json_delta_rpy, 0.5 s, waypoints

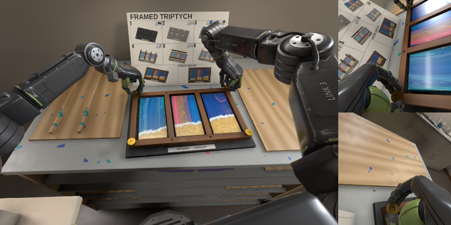R 531 -400 52, 0 0 -100, -74 -67 0, 18, tips 14 30 124, 24 62 125, 6 65 125, -9 41 58, -21 40 53. L 598 -16 52, 1 0 -100, -36 93 0, 17, tips 16 -31 124, 24 -62 125, 6 -64 125, -10 -40 59, -21 -40 53. Base. Head -16 50. Camera 98 -23 494, 62 -17 -77, -27 -96 0

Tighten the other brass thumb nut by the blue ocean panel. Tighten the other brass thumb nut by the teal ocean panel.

{"right": {"position": {"x": 0.1, "y": 0.7, "z": 0.8}, "rotation": {"roll": -0.2, "pitch": -0.1, "yaw": 23.6}, "grip": 0.27, "thumb": {"thumb_x": 0.1, "thumb_y": -3.6, "thumb_z": -0.1}, "index": {"index_x": -1.0, "index_y": 3.1, "index_z": 0.1}, "middle": {"middle_x": 0.0, "middle_y": 3.1, "middle_z": -0.6}, "ring": {"ring_x": 0.0, "ring_y": -0.4, "ring_z": 0.8}, "little": {"little_x": 0.5, "little_y": -0.4, "little_z": 0.5}}, "left": {"position": {"x": 0.5, "y": -0.4, "z": -0.4}, "rotation": {"roll": -0.2, "pitch": 0.0, "yaw": 24.1}, "grip": 0.28, "thumb": {"thumb_x": -0.1, "thumb_y": 4.4, "thumb_z": 0.2}, "index": {"index_x": -0.6, "index_y": -5.3, "index_z": -0.1}, "middle": {"middle_x": 0.0, "middle_y": -5.1, "middle_z": 0.0}, "ring": {"ring_x": 1.0, "ring_y": 0.0, "ring_z": 2.1}, "little": {"little_x": 0.6, "little_y": 0.2, "little_z": 0.3}}, "base": {"forward": 0.1, "left": 0.0, "turn_left": 0.0}, "head": {"pan": 0.1, "tilt": 0.0}}
